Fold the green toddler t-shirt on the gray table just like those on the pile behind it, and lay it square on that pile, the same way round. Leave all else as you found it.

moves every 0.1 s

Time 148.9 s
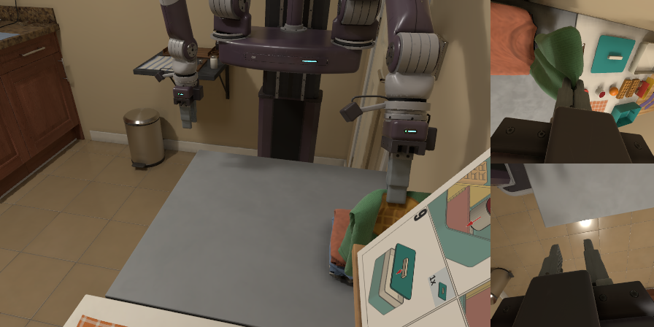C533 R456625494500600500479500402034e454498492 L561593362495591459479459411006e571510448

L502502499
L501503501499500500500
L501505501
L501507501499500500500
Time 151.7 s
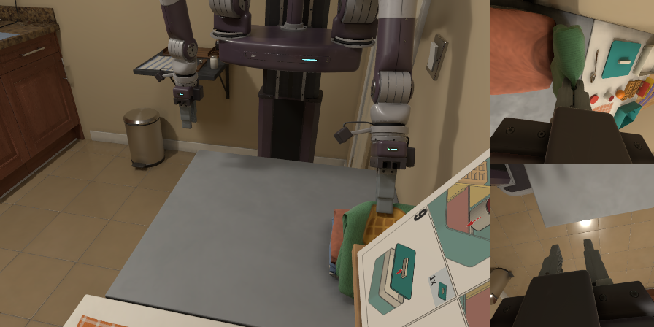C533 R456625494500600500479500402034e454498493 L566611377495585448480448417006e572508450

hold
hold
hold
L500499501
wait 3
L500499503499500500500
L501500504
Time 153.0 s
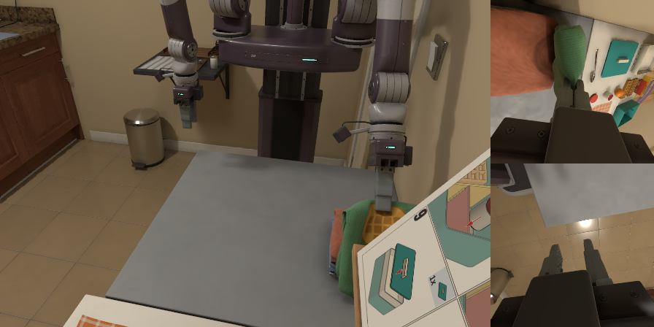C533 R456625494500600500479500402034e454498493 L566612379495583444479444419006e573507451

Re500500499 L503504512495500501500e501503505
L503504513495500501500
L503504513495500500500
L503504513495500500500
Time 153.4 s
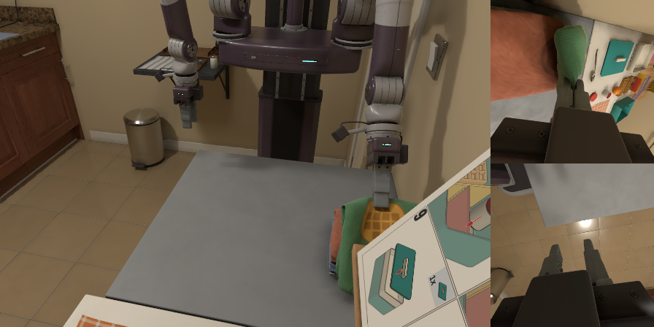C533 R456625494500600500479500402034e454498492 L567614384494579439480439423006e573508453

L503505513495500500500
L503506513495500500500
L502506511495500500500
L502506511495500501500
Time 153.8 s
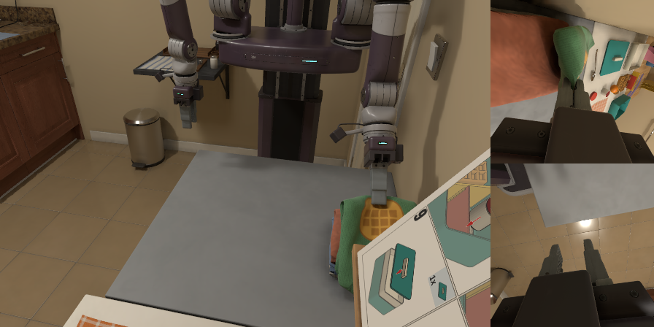C533 R456625494500600500479500402034e454498492 L568617389494574433480433428006e573510454

L502505510495500501500
L502505510495500501500
L502507510495500501500
L503507510495500502500
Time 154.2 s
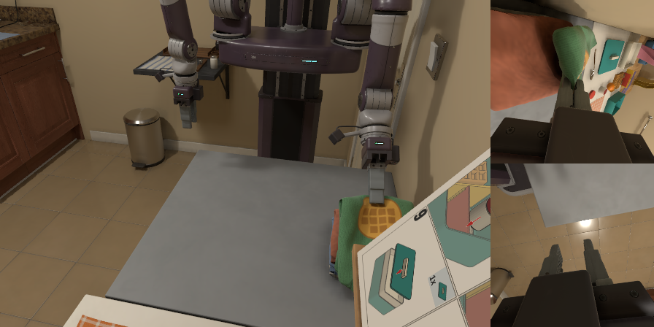C533 R456625494500600500479500402034e454498492 L569620393493569428481428433006e574514453

L503508511494501502500
L502508511494501503500
L502508510494501503500
L502509510495501503500
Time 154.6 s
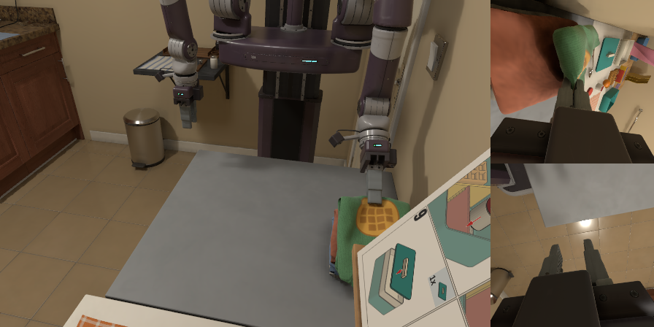C533 R456625494500600500479500402034e454498492 L570624397490562423483422440006e576519452

L502509509495501504500
L502508509495501504500
L502507509495502504500
L502506508496502504500
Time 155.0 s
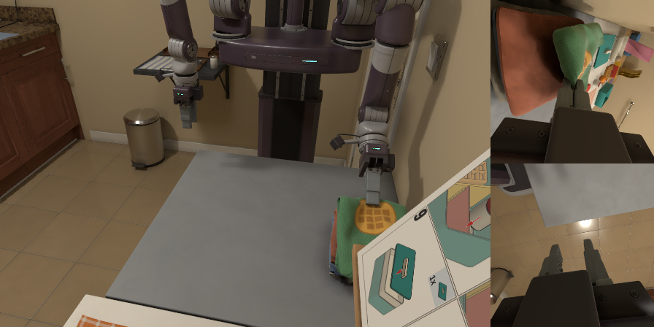C533 R456625494500600500479500402034e454498492 L570628401485556419486417445006e579526452

L502505506496501503500
L501504506497501502500
L501503505498501502500
hold
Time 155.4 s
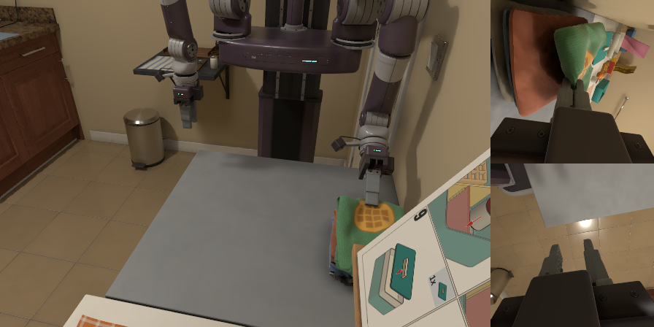C533 R456625494500600500479500402034e454498492 L571630403482552417488415449006e582531451

L500500502499500501500
L500500501
hold
hold
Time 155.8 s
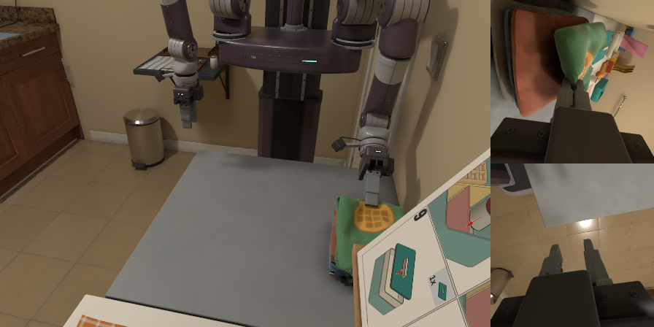C533 R456625494500600500479500402034e454498492 L571630403481552416489414450006e582532451

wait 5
L500499502
L500500502
L501501503499500500500
L501503504498500500500
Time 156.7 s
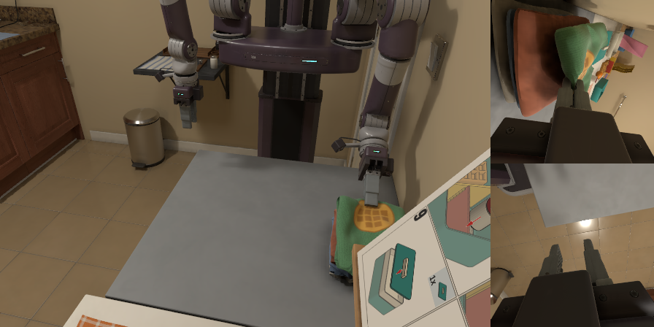C533 R456625494500600500479500402034e454498492 L571631403481551416489414450006e582532451

L501504506498500500500
L500504507498499499500
L500504507497499499500
L500505507497500500500
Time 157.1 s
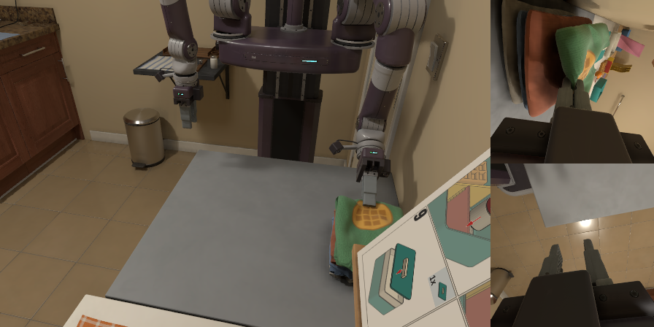C533 R456625494500600500479500402034e454498492 L571633406483548414489412453006e582536452

L501506507497500500500
L501506507497499499500
L501505506497499499500
L501504506497499500500
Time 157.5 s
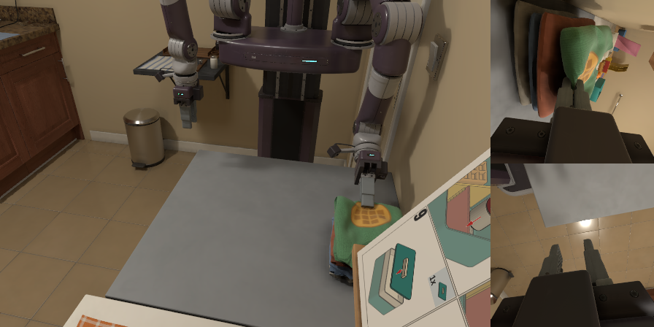C533 R456625494500600500479500402034e454498492 L572636408484545412488411457006e581541452

L501503506
L501503506498500500500
L501502504
L500501502
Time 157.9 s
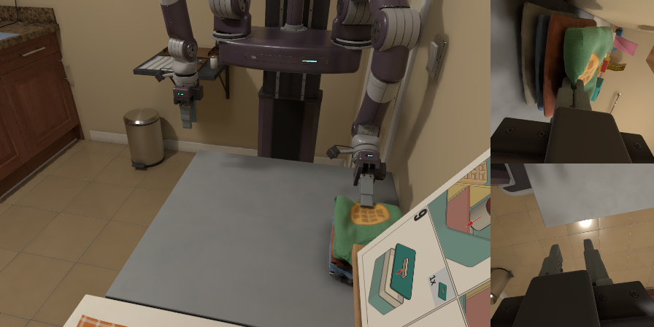C533 R456625494500600500479500402034e454498492 L572637410484543411488410459006e582545453

hold
hold
hold
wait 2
L500499501500500500503
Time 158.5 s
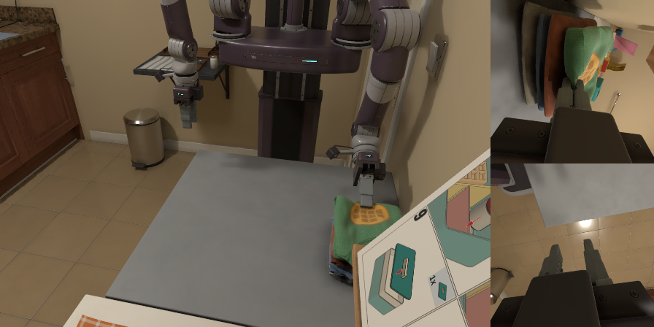C533 R456625494500600500479500402034e454498492 L572637410484543411488410459008e581545453

L500498501500500500510
L501497502
L501497502499500500508
L500497501
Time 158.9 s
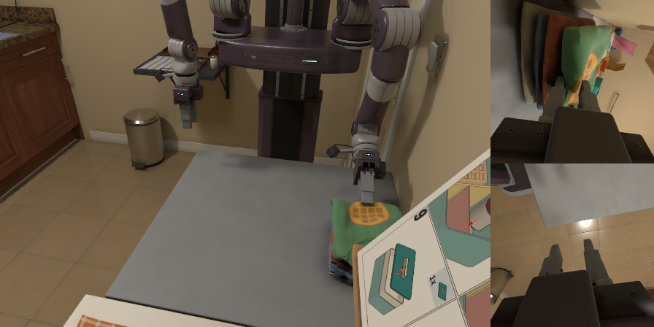C533 R456625494500600500479500402034e454498492 L572637410484542411488409459024e582544453

L500498501
L501497502
L501497504501499499503
L501498506
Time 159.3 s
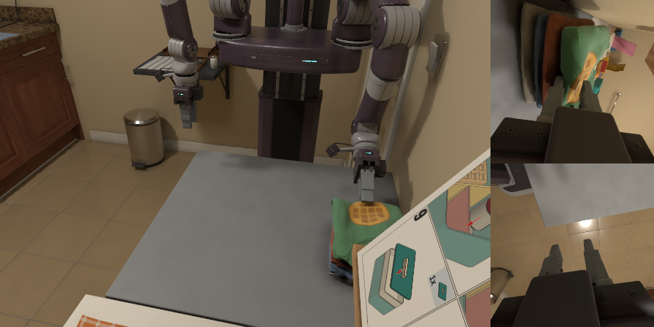C533 R456625494500600500479500402034e454498492 L572636411485543411488410459027e581543453

L501499508501500499500
L502499509501500499500
L503498510501499499500
L503498511502499498500
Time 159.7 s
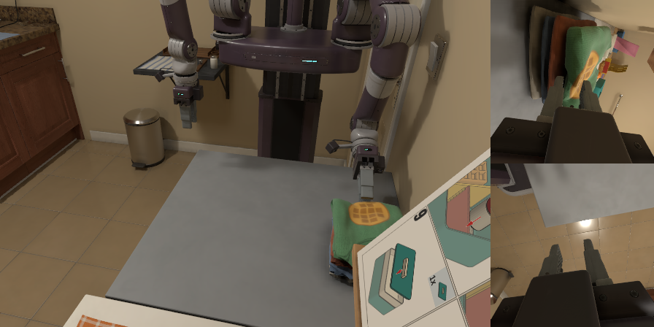C533 R456625494500600500479500402034e454498492 L573636414486544412487411457027e581543453

L502498511502499498504
L501499511502499498500
L502498511502499498505
L502498510503499499500
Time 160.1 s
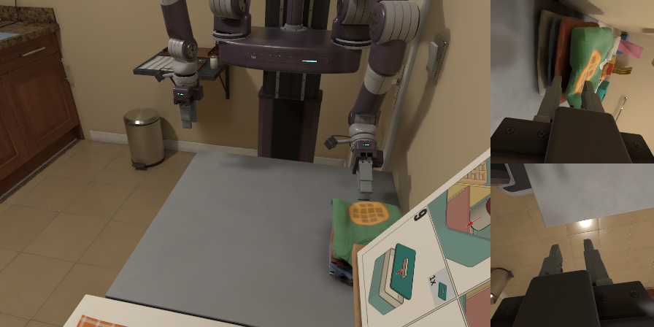C533 R456625494500600500479500402034e454498492 L573635419489548413485413454032e580541454

L501498510503499499500
L501496510504499498500
L501494509505500498500
L501493509507500498503
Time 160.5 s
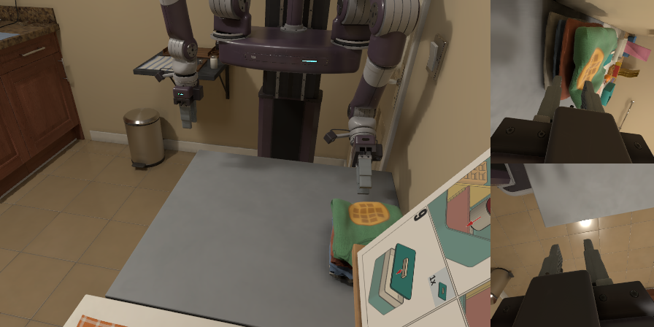C533 R456625494500600500479500402034e454498492 L574634423490554417483417448035e579537454

L501491509508499498500
L500488509509499498500
L500487509511500498500
L499487510512500498500
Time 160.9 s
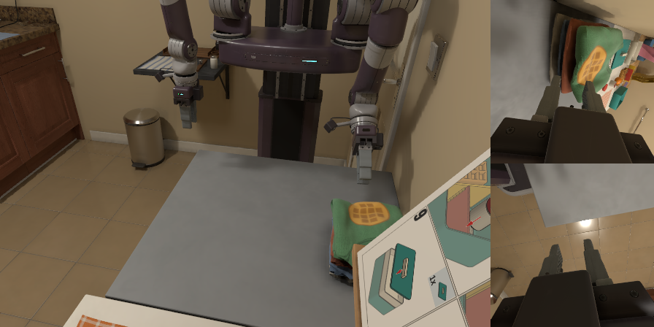C533 R456625494500600500479500402034e454498492 L574630426493564424482424438035e578525455

L499486509512499498503
L500486508511499498500
L500487508510500498500
L500489507509500498500
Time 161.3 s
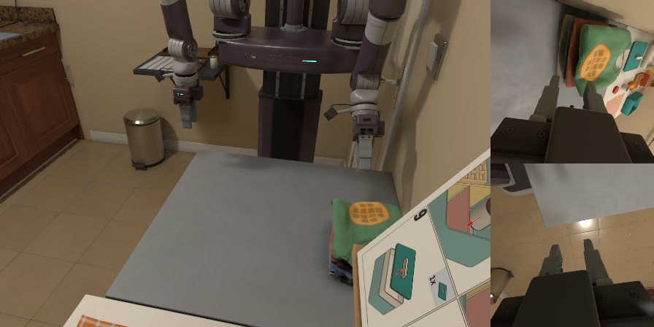C533 R456625494500600500479500402034e454498492 L573624430495576435480436426038e576512458

L500490505508500499500
L500492503506500500500
L500495503504500500503
hold
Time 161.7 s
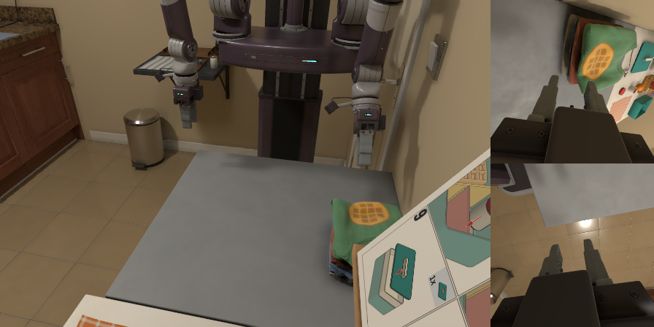C533 R456625494500600500479500402034e454498492 L573621431496582443480443420041e575505460

hold
hold
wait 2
L500498500501500500503
L499498498503501499507
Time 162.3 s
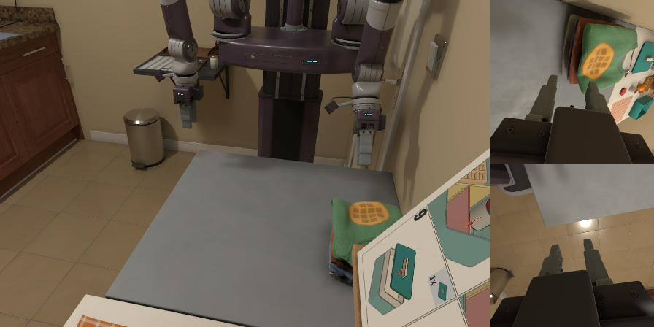C533 R456625494500600500479500402034e454498492 L573621431496583444479444420048e575504460

L499497495505501499500
L499496493507501499503
L498495491509502499500
L497494490510503498504
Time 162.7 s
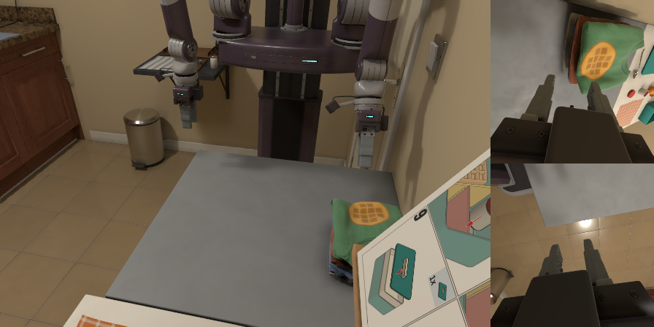C533 R456625494500600500479500402034e454498492 L572619427496588453476454414055e575500461

L497493488511503498500
L497493487512503498504
L496493486512504498500
L496493486512504498504
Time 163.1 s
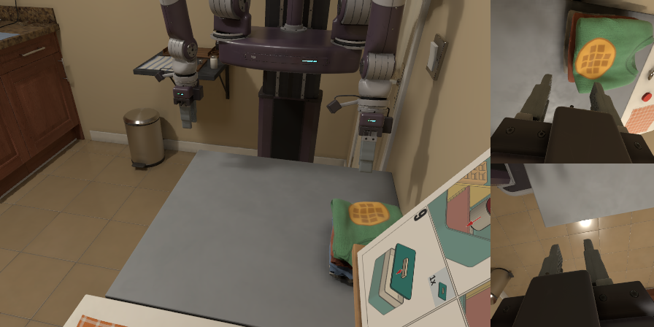C533 R456625494500600500479500402034e454498492 L570617422497595469470470409063e574496461

L497493486512504498500
L497494487512505498503
L497494488510505498500
L498495489508505499504
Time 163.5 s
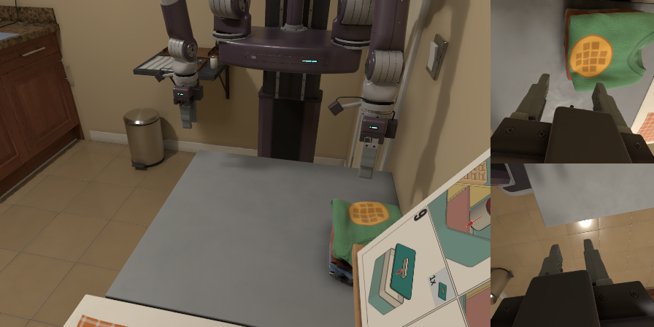C533 R456625494500600500479500402034e454498492 L569614416499599485463486408070e573496459

L498496491506505499500
L498497493505505499500
L499499495503505499500
L499500496502506499503
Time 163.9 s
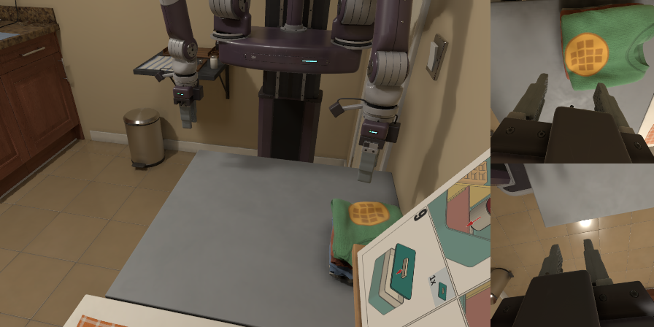C533 R456625494500600500479500402034e454498492 L568613413499600492456493410073e573498456

L499500496501508499500
L500500496501510500500
L500500496501511500500
L500501496501512499504
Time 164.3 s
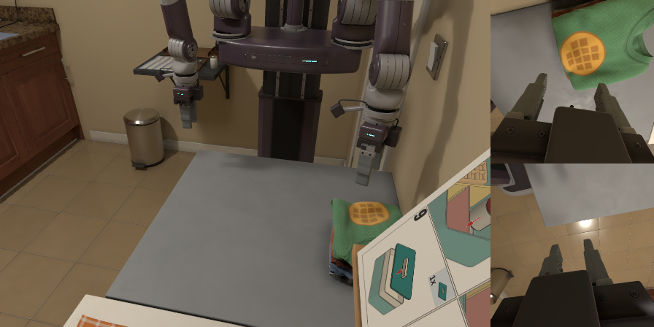C533 R456625494500600500479500402034e454498492 L568614411499600494443495418077e572500455

L500501496501513499500
L500501496501514499500
L500501497501514499500
L499501497501515500503
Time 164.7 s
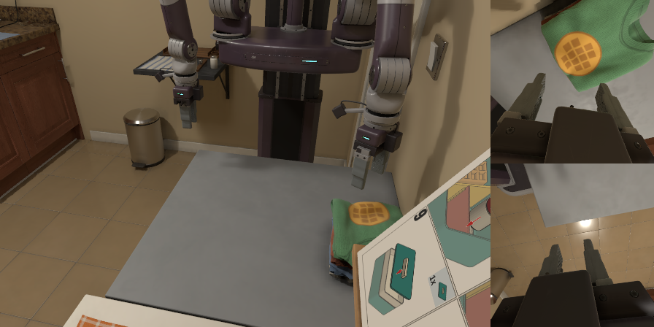C533 R456625494500600500479500402034e454498492 L568615409500600496429497429077e572502454

L499501497501516500500
L500501497500516500500
L500501497500517499500
L501501497501517499503
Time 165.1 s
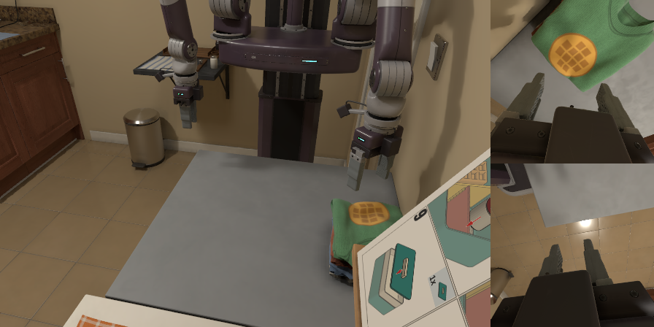C533 R456625494500600500479500402034e454498492 L567616407500600497413499452083e572504453

L500501497501517500500
L500502497501516500500
L500502497500516500500
L501502498500516500503
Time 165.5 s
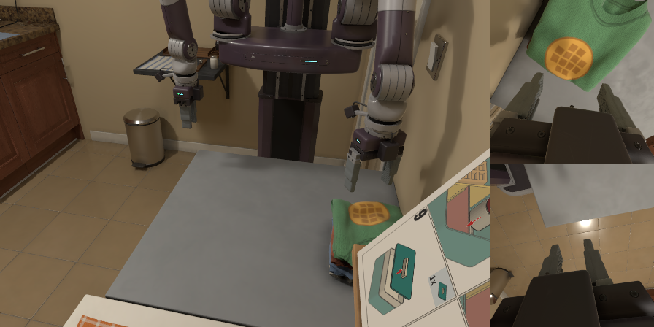C533 R456625494500600500479500402034e454498492 L567617405500600499403499474086e572506451

L501501499500516500500
L500501499501515500500
L500501498501514500500
L500501498500514500503
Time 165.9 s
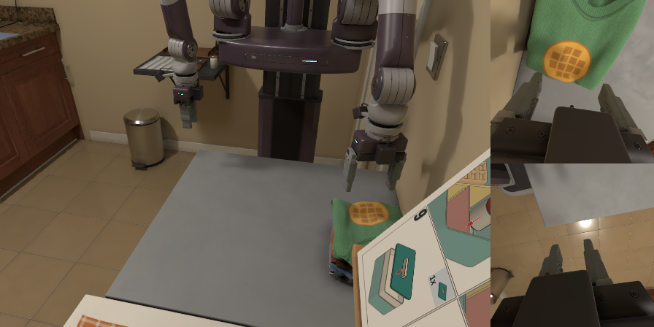C533 R456625494500600500479500402034e454498492 L567617404500600500400500497089e572508450

L501501499500513500500
L501501499500511500500
L500501499500510500500
L500500500500509500503
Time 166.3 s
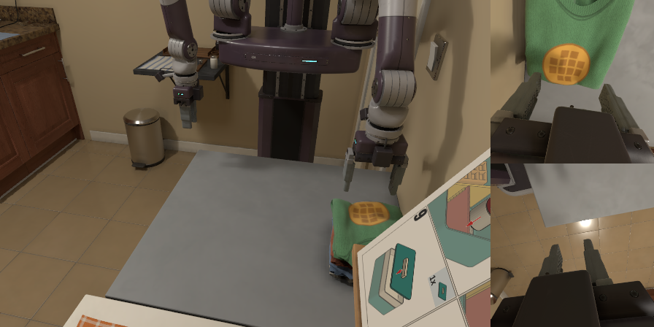C533 R456625494500600500479500402034e454498492 L567618404500600500401500513092e572509450

L500500500500507500500
L501500500500506500500
L501500500500504500500
L500499500500503500500
